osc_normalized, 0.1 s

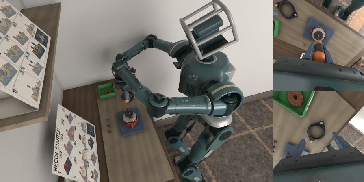R 419 -358 123, 1 -1 -100, -70 -71 0, 92. L 455 -89 252, -3 -2 -100, -26 97 -1, 29. Base. Camera 523 754 1030, -12 -74 -67, -97 24 -10

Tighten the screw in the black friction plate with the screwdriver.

[0.000, 0.000, 0.000, 0.000, 0.000, 0.000, -0.67, -0.001, 0.002, 0.000, 0.001, 0.000, -0.028, 0.99, 0.000, 0.000, 0.000]
